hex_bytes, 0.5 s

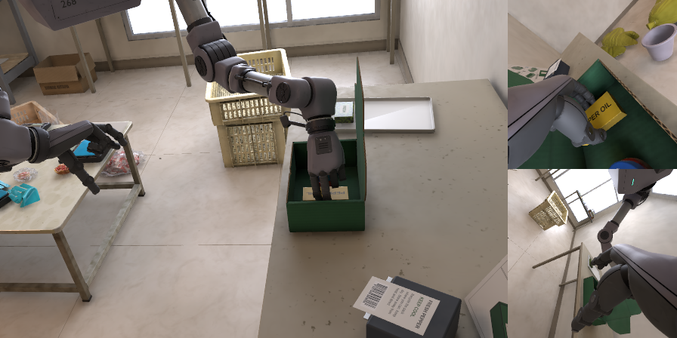R -363 498 837, 54 83 11, 28 -31 91, 96, tips 15 -13 123, 26 104 125, 5 106 125, -11 40 66, -27 37 60. L 75 667 892, 13 99 -2, 13 0 99, 45, tips 16 -15 125, 23 -75 125, 5 -75 126, -12 -43 56, -28 -40 51. Base. Camera 1512, -7 54 84, 99 13 0

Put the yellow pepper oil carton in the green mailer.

80080080080080080000080080080080080080080080080080080080080080080081B8038C180080080089A7F48A781080C7A48098007A6811800800800800800800800800800
